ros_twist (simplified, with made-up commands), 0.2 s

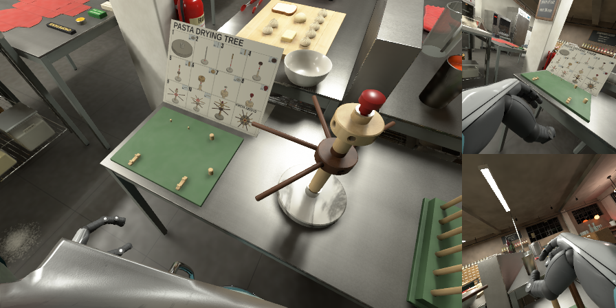R 400 -438 227, 85 49 -17, 51 -73 46, 14, tips 17 27 107, 17 67 108, 6 44 74. L 202 324 61, 60 -62 -50, -71 -70 1, 54, tips 15 -12 124, 21 -81 125, 4 -81 125. Base. Camera 113 19 634, 56 16 -81, 27 -96 0

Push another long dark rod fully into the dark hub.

right_twist: {linear: {x: 0.005, y: -0.162, z: -0.134}, angular: {x: 0.65, y: 0.19, z: -0.22}}
right_gripper: {position: 0.013}
right_thumb: {thumb_x: 0.000, thumb_y: 0.000, thumb_z: 0.000}
right_index: {index_x: 0.000, index_y: 0.000, index_z: 0.000}
right_middle: {middle_x: 0.000, middle_y: 0.000, middle_z: 0.000}
left_twist: {linear: {x: 0.000, y: 0.000, z: 0.000}, angular: {x: 0.00, y: 0.00, z: 0.00}}
left_gripper: {position: 0.054}
left_thumb: {thumb_x: 0.000, thumb_y: 0.000, thumb_z: 0.000}
left_index: {index_x: 0.000, index_y: 0.000, index_z: 0.000}
left_middle: {middle_x: 0.000, middle_y: 0.000, middle_z: 0.000}
cmd_vel: {linear: {x: 0.000, y: 0.000}, angular: {z: 0.00}}
